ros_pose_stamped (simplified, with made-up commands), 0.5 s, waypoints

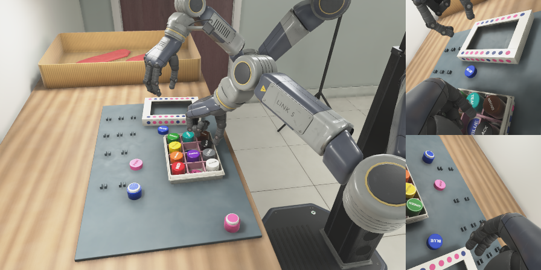R 555 -154 115, 0 0 -100, 82 58 0, 39, tips 15 20 124, 24 74 125, 6 74 125, -10 41 66, -21 39 60. L 465 26 65, 0 0 -100, -71 70 0, 24, tips 15 -20 124, 15 -74 125, 6 -43 74, -10 -41 66, -22 -39 59. Base. Camera 591 648 513, -15 -80 -57, -99 17 3
right_pose: {position: {x: 0.5550, y: -0.1543, z: 0.1151}, orientation: {x: -0.460, y: -0.888, z: -0.001, w: 0.002}}
right_gripper: {position: 0.0391}
right_thumb: {thumb_x: 0.0145, thumb_y: 0.0199, thumb_z: 0.1243}
right_index: {index_x: 0.0238, index_y: 0.0740, index_z: 0.1254}
right_middle: {middle_x: 0.0060, middle_y: 0.0741, middle_z: 0.1252}
right_ring: {ring_x: -0.0097, ring_y: 0.0407, ring_z: 0.0662}
right_little: {little_x: -0.0211, little_y: 0.0389, little_z: 0.0596}
left_pose: {position: {x: 0.4645, y: 0.0257, z: 0.0653}, orientation: {x: -0.384, y: 0.923, z: -0.001, w: 0.000}}
left_gripper: {position: 0.0242}
left_thumb: {thumb_x: 0.0147, thumb_y: -0.0195, thumb_z: 0.1243}
left_index: {index_x: 0.0146, index_y: -0.0742, index_z: 0.1254}
left_middle: {middle_x: 0.0062, middle_y: -0.0432, middle_z: 0.0740}
left_ring: {ring_x: -0.0102, ring_y: -0.0406, ring_z: 0.0657}
left_little: {little_x: -0.0217, little_y: -0.0395, little_z: 0.0592}
base: {forward: 0.0000, left: 0.0000, turn_left: 0.000}

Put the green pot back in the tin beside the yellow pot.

right_pose: {position: {x: 0.5551, y: -0.1542, z: 0.1150}, orientation: {x: -0.460, y: -0.888, z: -0.001, w: 0.002}}
right_gripper: {position: 0.0388}
right_thumb: {thumb_x: 0.0147, thumb_y: 0.0202, thumb_z: 0.1243}
right_index: {index_x: 0.0236, index_y: 0.0733, index_z: 0.1254}
right_middle: {middle_x: 0.0060, middle_y: 0.0733, middle_z: 0.1252}
right_little: {little_x: -0.0209, little_y: 0.0388, little_z: 0.0597}
left_pose: {position: {x: 0.4651, y: 0.0265, z: 0.0505}, orientation: {x: -0.385, y: 0.923, z: -0.001, w: 0.000}}
left_gripper: {position: 0.0144}
left_thumb: {thumb_x: 0.0149, thumb_y: -0.0262, thumb_z: 0.1243}
left_index: {index_x: 0.0148, index_y: -0.0651, index_z: 0.1255}
left_middle: {middle_x: 0.0061, middle_y: -0.0435, middle_z: 0.0741}
left_ring: {ring_x: -0.0103, ring_y: -0.0407, ring_z: 0.0653}
left_little: {little_x: -0.0214, little_y: -0.0395, little_z: 0.0587}
base: {forward: -0.0002, left: -0.0001, turn_left: 0.000}
